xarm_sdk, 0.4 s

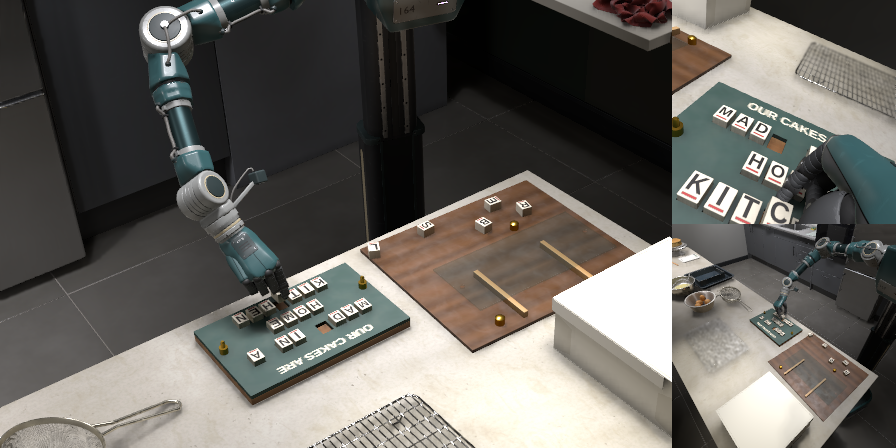R 454 -414 59, -7 29 -95, 96 27 1, 13, tips 15 27 124, 15 64 125, 6 45 63, -10 42 56, -22 41 51. Base. Camera 1990 -693 1268, -80 21 -57, 30 95 -7
arm.set_servo_cartesian([453.7, -413.9, 59.4, 179.4, -17.6, 106.0])
arm.set_gripper_position(115)
arm.move_thumb(15.0, 26.6, 124.3)
arm.move_index(15.3, 64.4, 125.4)
arm.move_middle(6.4, 44.7, 63.4)
arm.move_ring(-9.7, 42.0, 56.0)
arm.move_little(-21.7, 41.2, 50.9)
base.move(0.0, 0.0, 0.0)

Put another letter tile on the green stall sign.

arm.set_servo_cartesian([455.1, -414.9, 45.8, 179.4, -17.6, 105.9])
arm.set_gripper_position(0)
arm.move_thumb(15.9, 39.1, 121.2)
arm.move_index(17.0, 52.2, 122.0)
arm.move_middle(6.4, 44.8, 63.3)
arm.move_ring(-9.8, 41.8, 56.1)
arm.move_little(-21.3, 40.9, 51.4)
base.move(-0.2, -0.1, 0.0)
